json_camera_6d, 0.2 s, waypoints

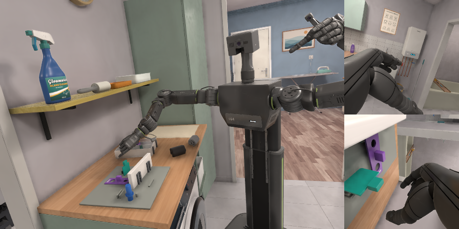R -254 201 1033, -64 66 39, -29 26 -92, 32, tips 12 9 105, 12 70 106, 6 37 62, -8 34 56, -18 33 50. L 341 -189 514, -85 53 0, 7 11 99, 81, tips 13 10 103, 18 -89 104, 3 -89 105, -11 -90 102, -24 -88 86. Base. Camera 521, -12 -97 -23
{"right": {"position": [-0.254, 0.201, 1.033], "rotation": [0.711, 0.703, -0.024, -0.293, 0.265, -0.919], "gripper": 0.032, "thumb": [0.012, 0.009, 0.105], "index": [0.012, 0.070, 0.106], "middle": [0.006, 0.037, 0.062], "ring": [-0.008, 0.034, 0.056], "little": [-0.018, 0.033, 0.050]}, "left": {"position": [0.341, -0.189, 0.514], "rotation": [-0.525, -0.841, 0.128, 0.066, 0.109, 0.992], "gripper": 0.081, "thumb": [0.013, 0.010, 0.103], "index": [0.018, -0.089, 0.104], "middle": [0.003, -0.089, 0.105], "ring": [-0.011, -0.090, 0.102], "little": [-0.024, -0.088, 0.086]}, "base": [0.000, 0.000, 0.000]}

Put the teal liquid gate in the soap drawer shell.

{"right": {"position": [-0.250, 0.212, 1.020], "rotation": [0.706, 0.708, -0.019, -0.288, 0.262, -0.921], "gripper": 0.032, "thumb": [0.012, 0.008, 0.105], "index": [0.012, 0.071, 0.106], "middle": [0.006, 0.036, 0.062], "ring": [-0.008, 0.033, 0.056], "little": [-0.018, 0.033, 0.050]}, "left": {"position": [0.340, -0.189, 0.515], "rotation": [-0.524, -0.842, 0.128, 0.067, 0.110, 0.992], "gripper": 0.081, "thumb": [0.013, 0.010, 0.103], "index": [0.018, -0.089, 0.104], "middle": [0.003, -0.089, 0.105], "ring": [-0.011, -0.090, 0.102], "little": [-0.024, -0.088, 0.086]}, "base": [0.000, 0.000, 0.000]}
